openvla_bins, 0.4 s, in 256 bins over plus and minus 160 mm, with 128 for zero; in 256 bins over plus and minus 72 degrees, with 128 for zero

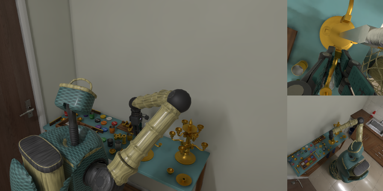R -41 261 1666, 6 90 42, -40 41 -82, 13. Camera 1174, 4 -89 -46

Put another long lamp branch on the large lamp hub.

126 144 135 128 128 128 1
